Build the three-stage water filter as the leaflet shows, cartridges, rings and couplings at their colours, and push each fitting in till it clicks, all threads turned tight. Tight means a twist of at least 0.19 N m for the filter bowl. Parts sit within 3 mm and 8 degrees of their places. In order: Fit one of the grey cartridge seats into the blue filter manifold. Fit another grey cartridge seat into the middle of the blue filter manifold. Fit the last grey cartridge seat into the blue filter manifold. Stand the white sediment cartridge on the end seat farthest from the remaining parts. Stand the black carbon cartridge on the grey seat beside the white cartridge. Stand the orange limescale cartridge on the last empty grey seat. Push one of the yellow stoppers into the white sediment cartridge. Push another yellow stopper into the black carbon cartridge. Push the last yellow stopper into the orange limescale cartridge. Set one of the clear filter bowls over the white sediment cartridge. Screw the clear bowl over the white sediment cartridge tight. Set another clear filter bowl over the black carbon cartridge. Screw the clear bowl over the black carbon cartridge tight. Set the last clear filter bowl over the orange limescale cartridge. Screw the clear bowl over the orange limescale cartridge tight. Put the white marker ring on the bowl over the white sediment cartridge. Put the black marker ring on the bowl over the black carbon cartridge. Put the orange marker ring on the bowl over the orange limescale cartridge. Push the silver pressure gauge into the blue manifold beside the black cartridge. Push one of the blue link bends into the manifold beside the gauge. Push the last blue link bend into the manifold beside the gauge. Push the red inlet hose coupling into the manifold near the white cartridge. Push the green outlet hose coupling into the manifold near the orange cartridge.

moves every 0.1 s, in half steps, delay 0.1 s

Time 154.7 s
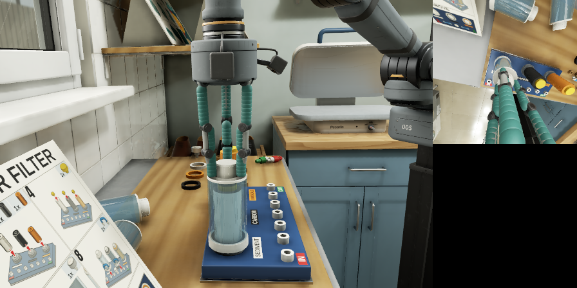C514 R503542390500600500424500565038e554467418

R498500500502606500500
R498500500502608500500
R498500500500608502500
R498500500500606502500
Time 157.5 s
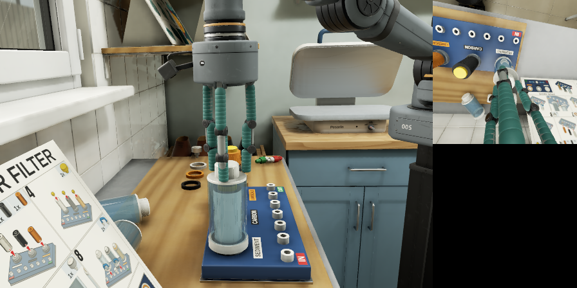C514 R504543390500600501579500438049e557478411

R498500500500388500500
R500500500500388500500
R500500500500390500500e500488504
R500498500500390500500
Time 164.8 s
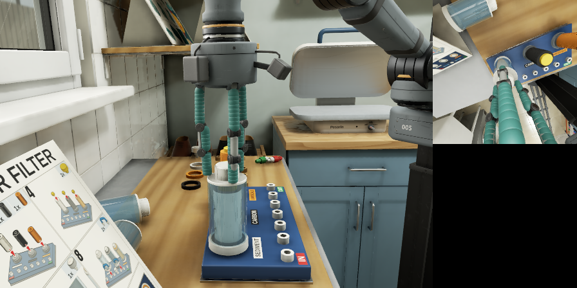C514 R503543390500600501462499593049e555468417

R502500500500390498500
R500502500500390498500
R500502500500390498500
R500500500500396498478
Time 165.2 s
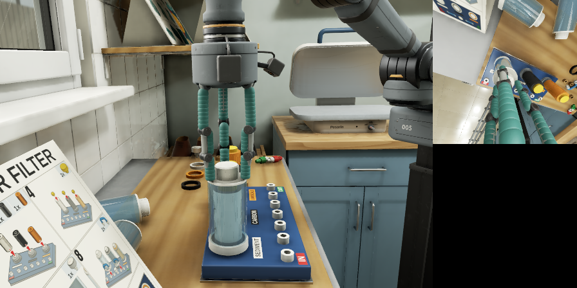C514 R503543390500600501406500535049e554467419

R500498500500434500500
R500500500500474500500
hold
hold
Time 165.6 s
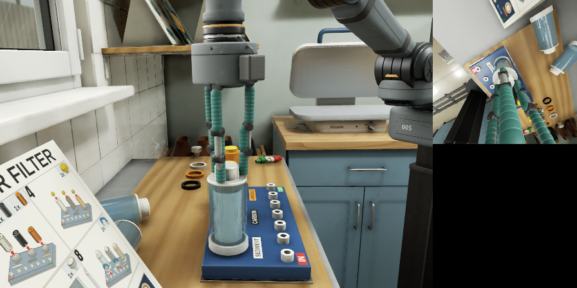C514 R503543390500600501401500484040e553467420

hold
hold
R500500500500544500500
R500502500500588500500
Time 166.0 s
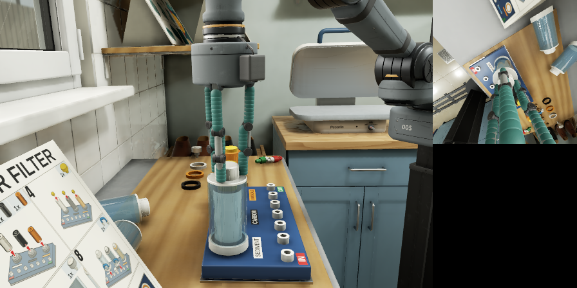C514 R503543390500600501401500488038e553467419

R500502500500604500500
R500502500500602500500
R500502500500602502500
R500502500500604502500
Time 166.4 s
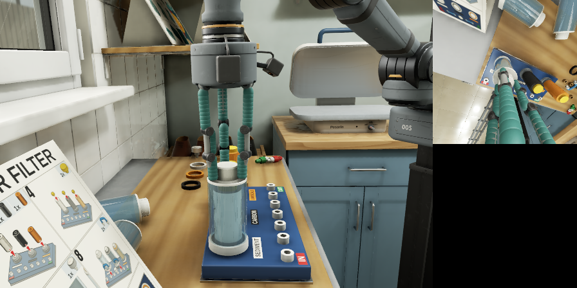C514 R503543390501600501420500560038e554467418

R500502500500604502500
R500502500500602500500e509508486
R500502500500602500500
R500502498500604502500
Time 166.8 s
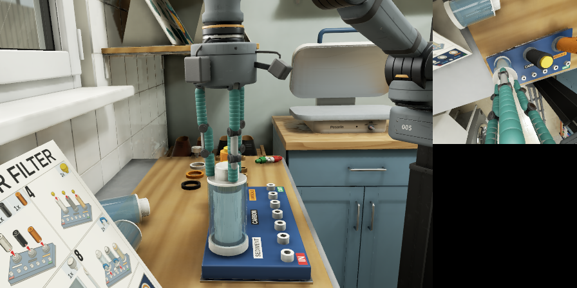C514 R503543390501600501476500597038e555468416

R500502498500604502500
R500502498500602500500
R500502498500602500500
R500502498500604502500
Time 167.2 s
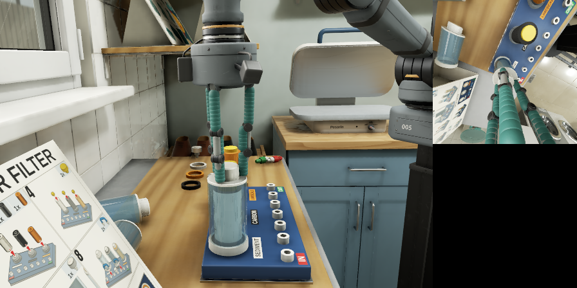C514 R503543390501600500559499581038e556471414

R500502498502602502500
R498502498502604500500
R498502498500604502500
R498502498500602502500e505522490
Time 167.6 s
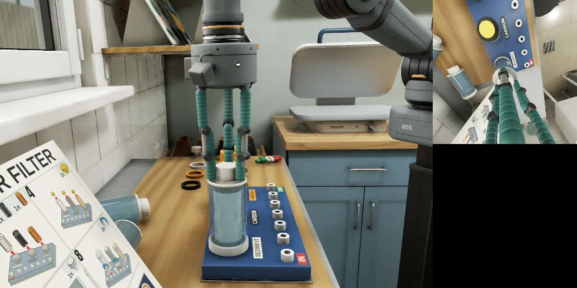C514 R503543390501600501599499516038e556473413

R498502498500602502500
R498502498502604502500
R498502498502604502500
R498502498502602502500
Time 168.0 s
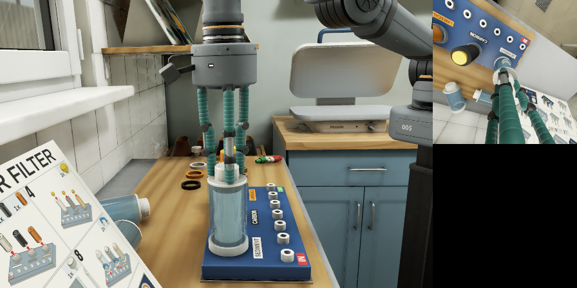C514 R503544390501600500582499442038e556478412

R498502500502604502500
R498502500502596502500
R498502500502560500500
hold
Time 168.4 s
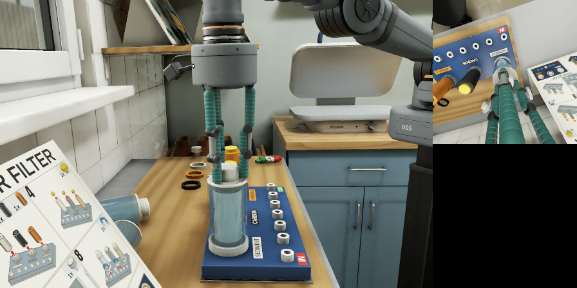C514 R503544390501600500524500403038e556481411

hold
hold
R498502500502494500511
R498502500502480500500
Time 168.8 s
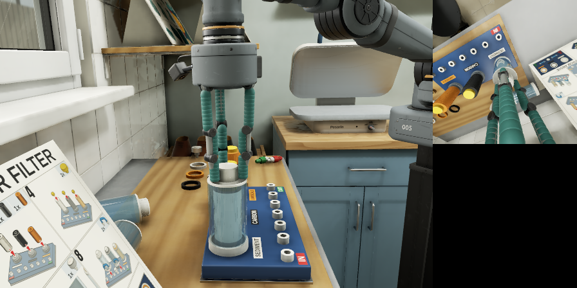C514 R503544390501600500520500402038e556481411

R498502500502444500500
R500500500500408500500e502486502
R500498500500392500500
R500498500500390500500
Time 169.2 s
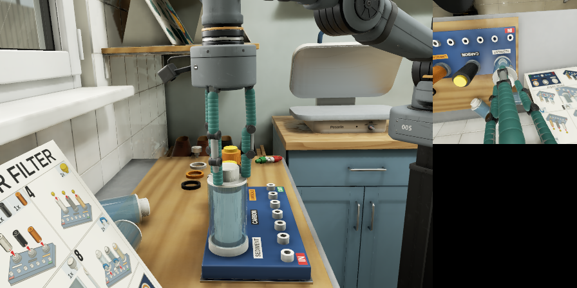C514 R503544390501600501564500423050e556480411

R500500500500388500500
R500500500500388500500
R500498500500390500500
R500498500500388500500
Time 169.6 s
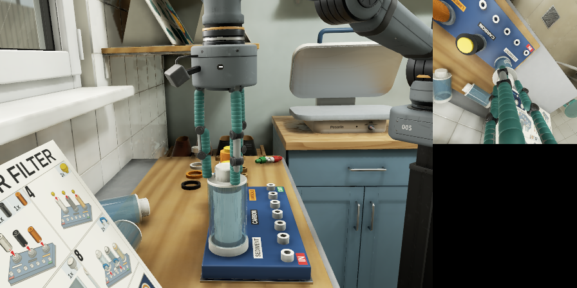C514 R503544390500600501600500496050e557475412

R500500500498390500500
R500500500498388498500
R498500500500388498500
R500500500500388500500
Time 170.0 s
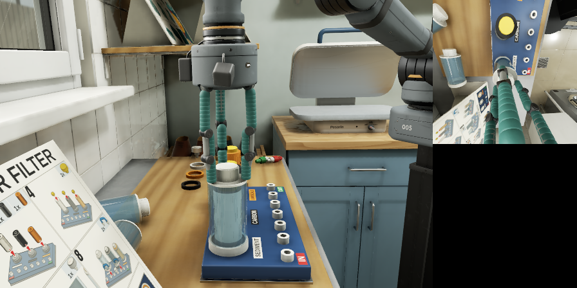C514 R503544390500600501562499579049e556470414

R500500500500388500500
R502498500500390500500
R500500502500390498500
R498500502500390498500
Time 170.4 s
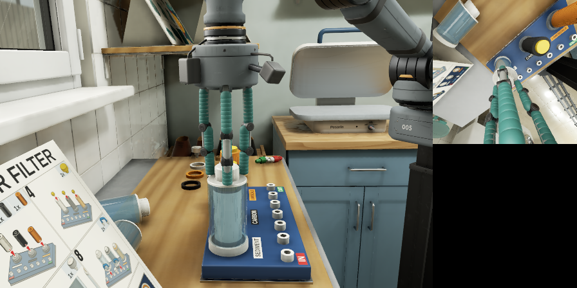C514 R503544390500600501493499600049e555468416

R500500500500388498500
R502500500498390498500
R500500500498390500500
R500500500500390500500
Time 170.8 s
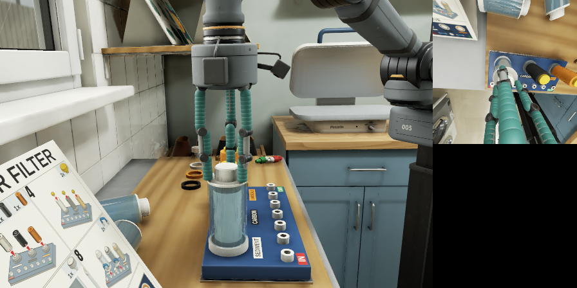C514 R503544390500600501422500562050e554467418

R500500500500388500500
R500500500500396498478
R500500500500436498500
R500500500500476500500
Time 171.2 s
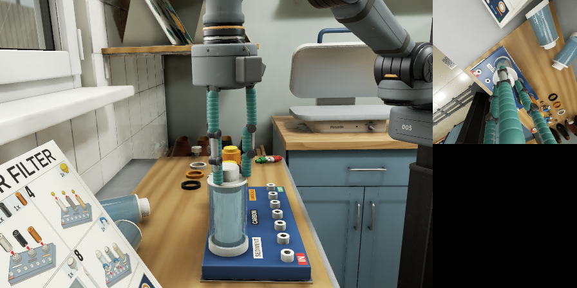C514 R503544390500600501401500489047e553467420

hold
R500500500500500500500
hold
hold
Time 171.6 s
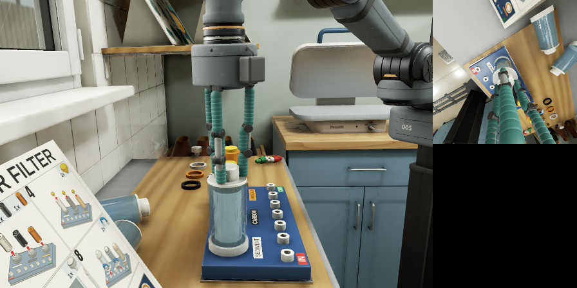C514 R503544390500600501401500485039e553467420

hold
hold
R500500500500546500500
R500500500500590500500e507500486
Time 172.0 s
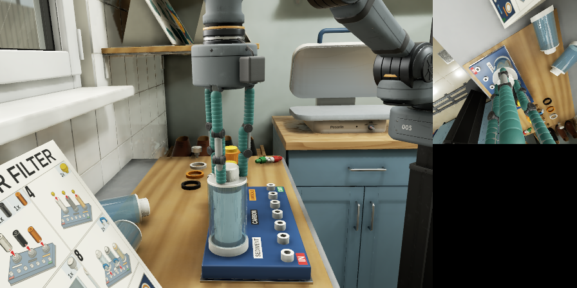C514 R503544390500600501400500498038e553467420

R500500500500606500500
R500500498500610500500
R500500500500608500500
R500500500500608500500
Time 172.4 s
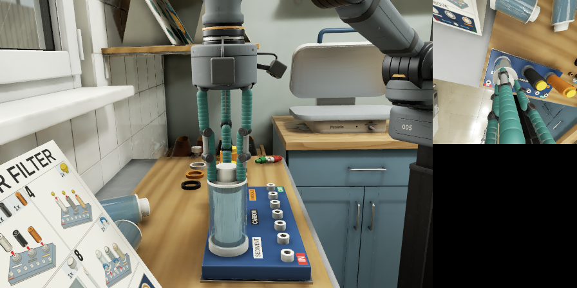C514 R503544390500600501423500564038e554467418

R500500498500608500500
R500500498500610500500
R500500498500608500500
R500500498502608500500
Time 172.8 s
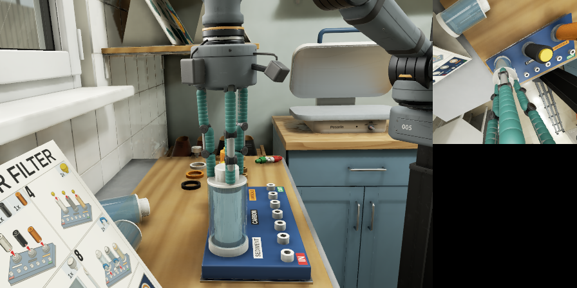C514 R503544390501600500494500600038e555468416

R500500498502608500500
R500500500502610500500
R498502498502608500500
R498502498502608500500
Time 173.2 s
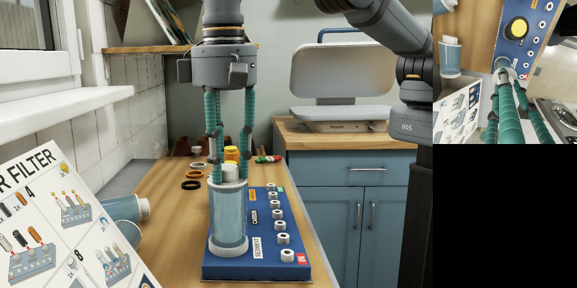C514 R503544390501600500575499566038e556471414

R498502498502608500500e505520490
R498502498502610500500
R498502498502608500500
R498502500502606500500
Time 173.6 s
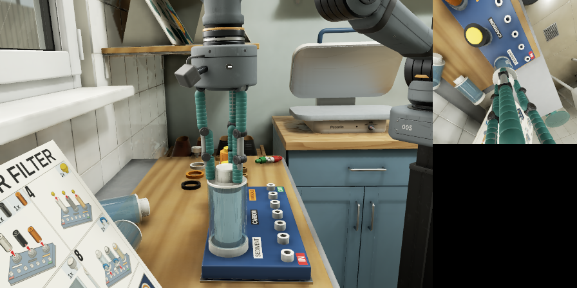C514 R503544390500600500600500490038e557474413

R498502500502594500500
R498500500502582500500e500520494
R498500500502568500500
R498500500502558500500
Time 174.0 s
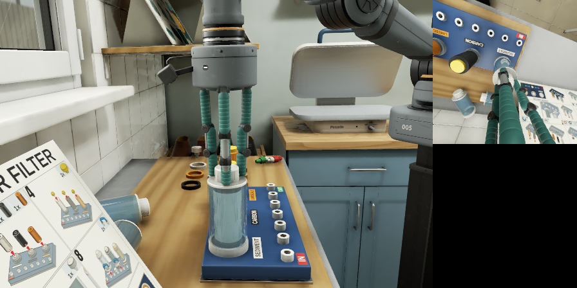C514 R503544390500600500578500438038e557477412

R498500500502548500500
R498500500502538500500
R500500500502524500500
hold
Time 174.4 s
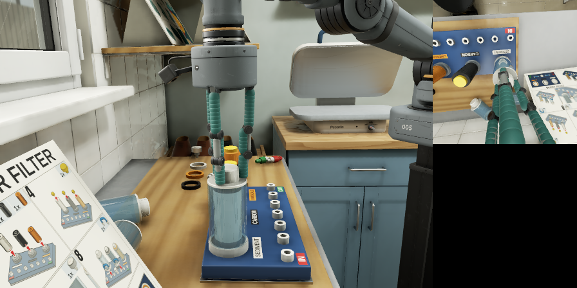C514 R503544390500600500555500416038e557479411

hold
R498500500502502500516
hold
hold
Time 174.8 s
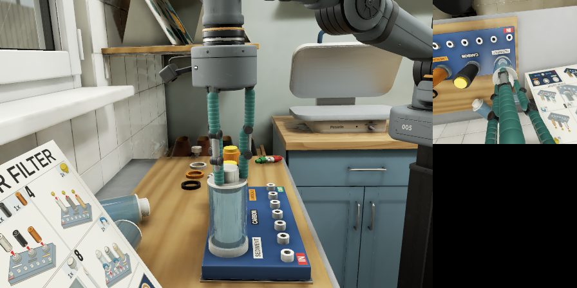C514 R503544390500600501553500415045e556479411

R502502500
hold
hold
hold
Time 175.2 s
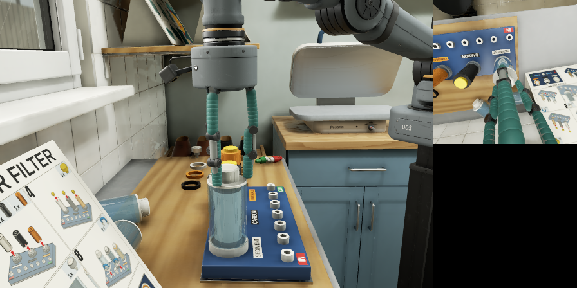C514 R503544390500600501553501415054e557479411

hold
R500474502500492500500
R498452502504482500540
R496464506510458499540
R495494510514434497540
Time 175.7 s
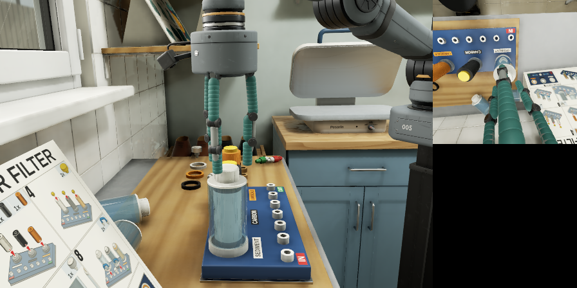C514 R503538390500600503561503421057e556477412

R495506512516422497540
R495506510516422499540
R495504510518422499539
R491506510518422497500
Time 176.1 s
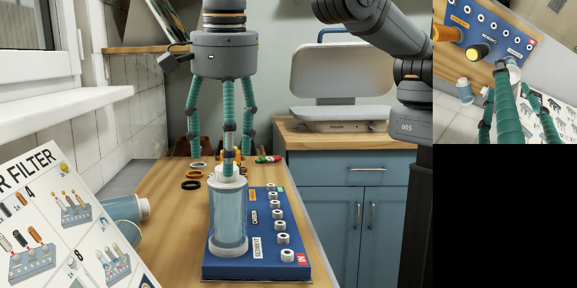C514 R502539393497599515594508467089e555475411

R489506511518422493500
R487506513521422489500
R485504513521424489500
R485506511521424489500
